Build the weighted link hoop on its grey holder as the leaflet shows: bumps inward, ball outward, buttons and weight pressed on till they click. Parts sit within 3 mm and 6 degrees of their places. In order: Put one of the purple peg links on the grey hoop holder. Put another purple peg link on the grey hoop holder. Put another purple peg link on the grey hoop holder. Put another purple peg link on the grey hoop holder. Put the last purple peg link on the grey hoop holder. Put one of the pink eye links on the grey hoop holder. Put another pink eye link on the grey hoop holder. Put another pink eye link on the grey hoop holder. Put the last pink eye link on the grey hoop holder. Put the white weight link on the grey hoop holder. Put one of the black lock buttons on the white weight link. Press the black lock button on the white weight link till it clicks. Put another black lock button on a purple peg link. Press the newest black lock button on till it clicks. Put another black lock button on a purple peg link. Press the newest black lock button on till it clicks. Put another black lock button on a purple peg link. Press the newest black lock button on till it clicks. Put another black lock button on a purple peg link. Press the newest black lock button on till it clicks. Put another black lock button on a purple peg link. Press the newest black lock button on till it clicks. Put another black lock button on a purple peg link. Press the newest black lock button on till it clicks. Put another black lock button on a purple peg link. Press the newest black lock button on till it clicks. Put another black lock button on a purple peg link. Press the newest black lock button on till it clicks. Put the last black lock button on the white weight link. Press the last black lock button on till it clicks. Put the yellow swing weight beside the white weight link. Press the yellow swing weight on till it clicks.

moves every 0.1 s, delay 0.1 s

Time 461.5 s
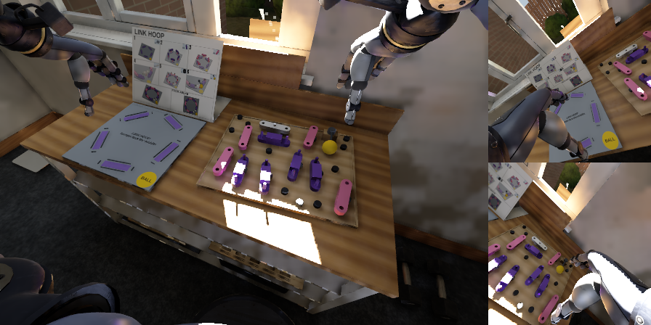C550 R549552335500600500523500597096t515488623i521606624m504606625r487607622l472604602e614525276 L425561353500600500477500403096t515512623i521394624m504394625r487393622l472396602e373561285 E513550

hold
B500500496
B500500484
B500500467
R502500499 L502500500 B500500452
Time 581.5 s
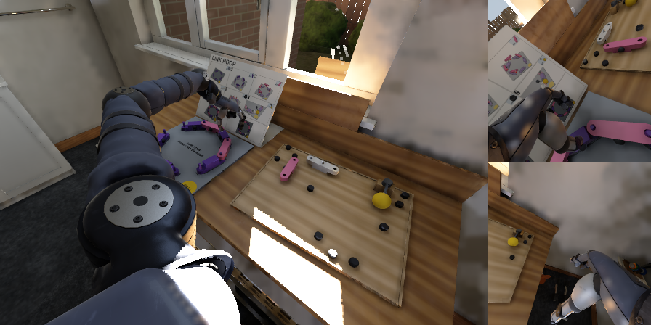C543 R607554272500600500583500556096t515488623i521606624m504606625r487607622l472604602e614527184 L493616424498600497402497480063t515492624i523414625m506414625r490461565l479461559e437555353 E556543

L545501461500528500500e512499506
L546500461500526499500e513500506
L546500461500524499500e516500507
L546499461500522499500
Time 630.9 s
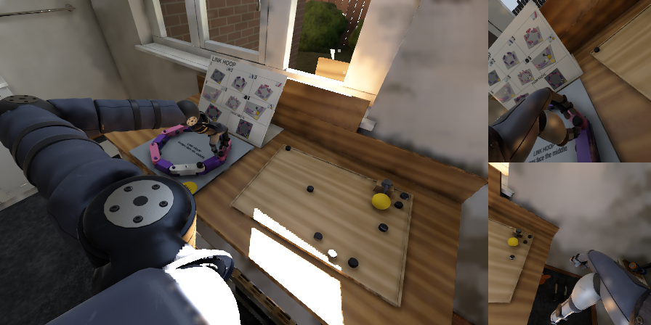C543 R607555272500600500583500555096t515488623i521606624m504606625r487607622l472604602e614527184 L479620398500600500443500418026t515477625i524435626m506437625r490458557l478459552e406548328 E556543

L513499514r500501505l500501505
L510503511r500501505
L504505504r500500504l501500502
L500504500500500500500l501500502
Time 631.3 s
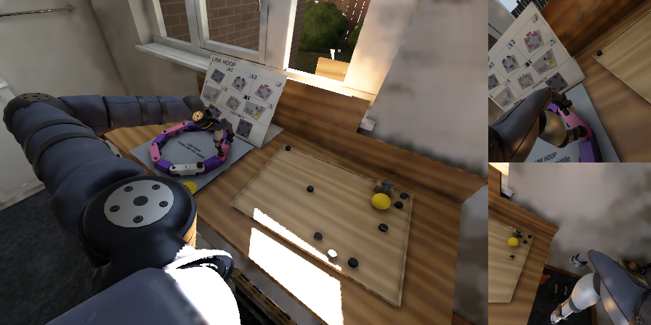C543 R607555272500600500583500556096t515488623i521606624m504606625r487607622l472604602e614527184 L482619402500600500443500418032t515476624i524430626m506430625r490460564l478461558e410549332 E556543

L499503499
Lr500500501
hold
hold
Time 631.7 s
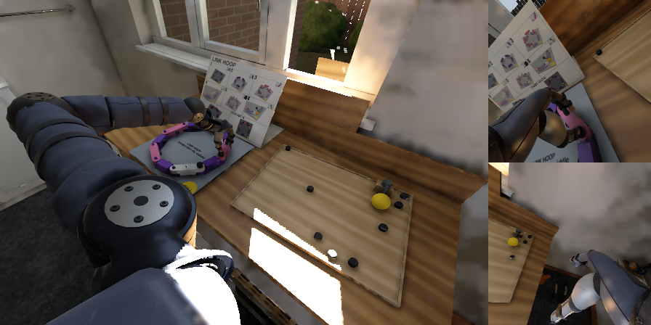C543 R607555272500600500583500556096t515488623i521606624m504606625r487607622l472604602e614527184 L482620402500600500443500418031t515476624i524430626m506430625r490460566l479461560e410549332 E556543

hold
Lt500500501
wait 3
L500504500t500501500
L500506500
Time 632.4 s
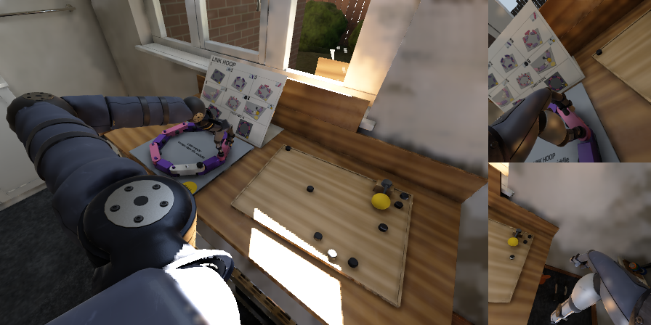C543 R607555272500600500583500556096t515488623i521606624m504606625r487607622l472604602e614527184 L483620402500600500443500418031t515476625i524430626m506430625r490460566l479461560e410549333 E556543

L499508500
L499509500
L499509500t501500500
hold
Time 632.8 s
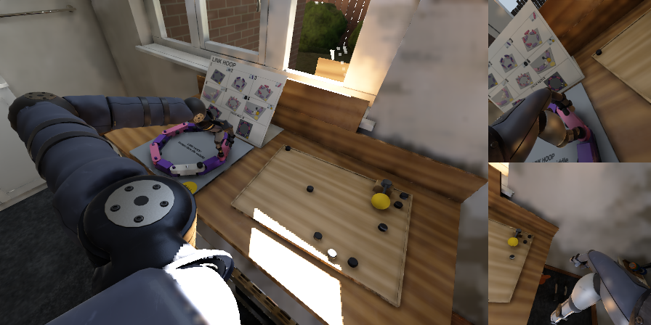C543 R607555272500600500583500556096t515488623i521606624m504606625r487607622l472604602e614527185 L483620402500600500443500418031t514476624i524430626m506430625r490460566l479461560e410549333 E556543

L498505500
L498501500
hold
L500501500t501501501
hold
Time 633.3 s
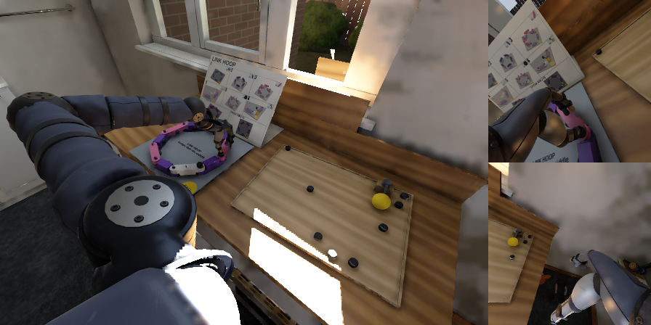C543 R607555272500600500583500555096t515488623i521606624m504606625r487607622l472604602e614527184 L482620402500600500443500418031t515476624i524430626m506430625r490460566l479461560e410548332 E556543

Lt501501500
hold
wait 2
L499498500t501501500
L498495498
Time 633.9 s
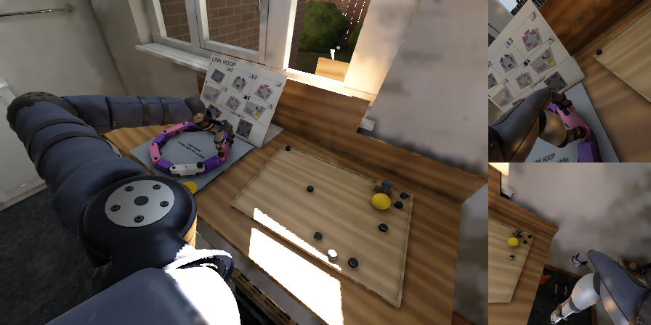C543 R607555272500600500583500556096t515488623i521606624m504606625r487607622l472604602e614527184 L483620402500600500443500418031t515476624i524430626m506430625r490460566l479461560e410548332 E556543

L493495492e492501490
L489498486t499500500
L490502489t499499500
L496506495
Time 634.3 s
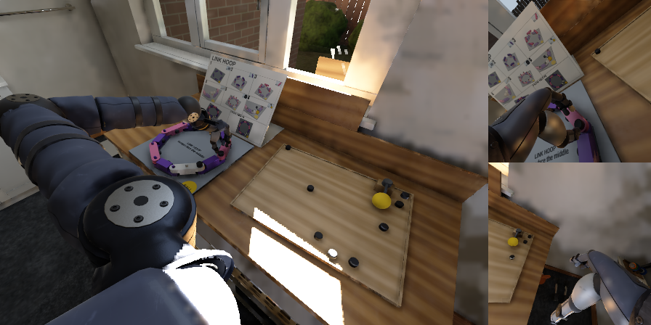C543 R607554272500600500583500555096t515488623i521606624m504606625r487607622l472604602e614527184 L479618398500600500443500418032t515477624i524430626m506430625r490460566l479461560e407547328 E556543

L500510499
L501511501
L500507500
hold
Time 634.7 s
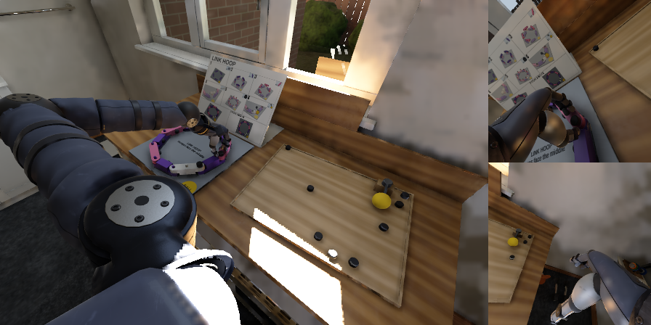C543 R607555272500600500583500556096t515488623i521606624m504606625r487607622l472604602e614527184 L479622398500600500442500418031t515476624i524430626m506430625r490460566l479461560e407547328 E556543

hold
L500500500
Lt500496500i500505500m500505500
Lt500495500i500506500
L500501500i500506500m500505500
